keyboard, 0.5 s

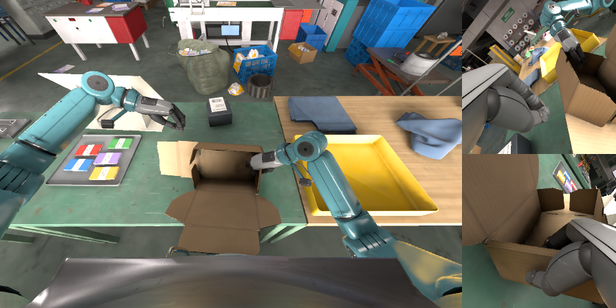R 101 504 278, 1 99 16, -99 -1 11, 4, tips 14 37 123, 20 55 124, 4 56 121. L -180 379 378, 34 94 3, -94 34 -9, 0, tips 12 -49 122, 18 -54 126, 5 -52 126. Base. Head 0 54. Camera 1378, 0 81 58, 100 0 0

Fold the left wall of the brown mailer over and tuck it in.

R> a2 f7 w21 k15 q5 j1 x4 thumb 1 7 -5 index 0 -5 -2 middle 0 -1 -1 L> thumb 0 -5 -4 index -1 4 -3 middle -1 2 -2
